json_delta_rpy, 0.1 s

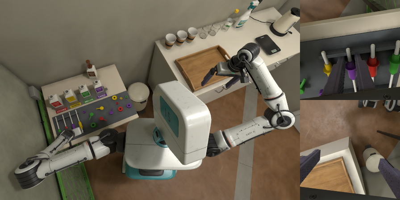R 360 -289 521, 0 0 -100, 0 100 0, 128. L 170 551 25, 31 15 -94, -45 89 0, 21. Base. Camera -59 140 1231, 39 -10 -91, 2 -99 12

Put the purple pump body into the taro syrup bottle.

{"left": {"grip": 0.07}}
